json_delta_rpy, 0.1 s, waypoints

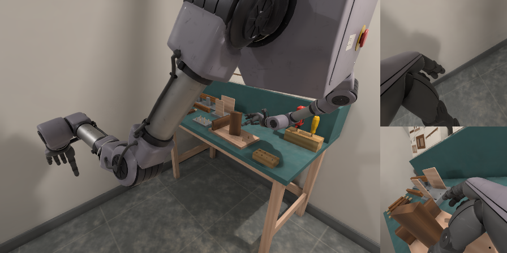R 388 -481 130, 85 32 -42, 35 -94 0, 96, tips 15 -12 123, 26 106 124, 5 102 125, -15 100 123, -39 97 106. L 592 425 209, 0 0 -100, -100 0 0, 96, tips 15 12 123, 26 -105 124, 5 -106 125, -16 -106 122, -40 -102 103. Base. Camera -154 489 669, 65 -60 -47, -70 -72 -4

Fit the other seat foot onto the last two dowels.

{"right": {"position": {"x": 2.8, "y": 0.0, "z": -2.0}, "rotation": {"roll": 0.4, "pitch": -0.1, "yaw": -0.2}, "thumb": {"thumb_x": 0.0, "thumb_y": 3.0, "thumb_z": 1.0}, "index": {"index_x": -1.0, "index_y": -7.0, "index_z": 1.0}, "middle": {"middle_x": 0.0, "middle_y": -6.0, "middle_z": 0.0}, "ring": {"ring_x": 0.0, "ring_y": -1.0, "ring_z": -1.0}, "little": {"little_x": 2.0, "little_y": -9.0, "little_z": 3.0}}, "left": {"position": {"x": 0.1, "y": 0.0, "z": 0.9}}, "base": {"forward": 0.0, "left": -0.4, "turn_left": 0.0}}
